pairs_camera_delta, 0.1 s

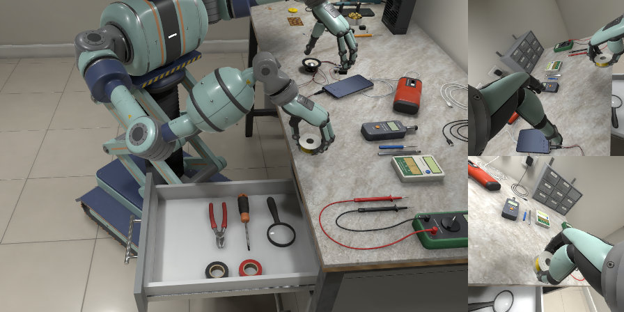R 179 -32 981, 6 76 64, 95 16 -27, 34, tips 15 22 124, 21 71 125, 4 71 125, -12 66 121. L 244 -258 1091, -2 75 66, -77 -43 48, 96, tips 15 12 123, 21 -106 124, 4 -106 125, -13 -107 122. Camera 975, 2 -75 -66

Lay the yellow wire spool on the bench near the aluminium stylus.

R: position x=+44 y=-7 z=+22 rotation rx=-0.5 ry=+2.2 rz=+1.2 grip=-15 thumb thumb_x=+1 thumb_y=+17 thumb_z=-4 index index_x=+0 index_y=-11 index_z=-2 middle middle_x=+0 middle_y=-7 middle_z=-2 ring ring_x=+0 ring_y=+0 ring_z=+0 | L: position x=+0 y=+0 z=+0 rotation rx=-0.1 ry=+0.0 rz=+0.0
